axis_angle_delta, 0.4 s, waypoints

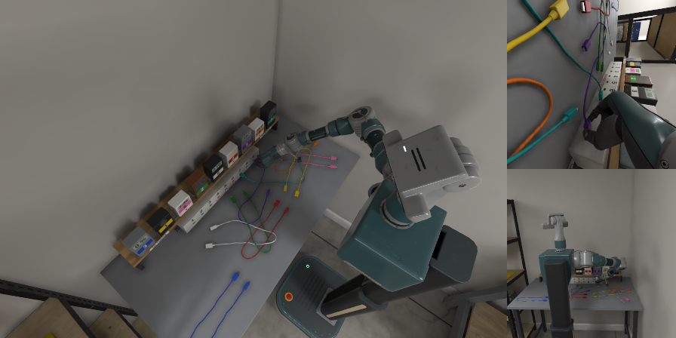R 612 -222 37, 73 3 -69, -8 100 -3, 6, tips 14 32 124, 15 60 125, 7 45 62, -10 43 55, -22 42 51. Base. Camera 175 398 1119, 33 -44 -83, -79 -61 0

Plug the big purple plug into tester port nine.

position: 0.3 0.2 0.0; rotation: -0.37 -0.10 -0.92 0.8; gripper: 0.0; thumb: 0.1 1.5 -0.5; index: 0.3 -1.6 -0.6; middle: 0.0 0.0 0.0; ring: 0.0 0.0 0.0; little: 0.1 -0.1 0.1
base: 0.0 0.0 0.0
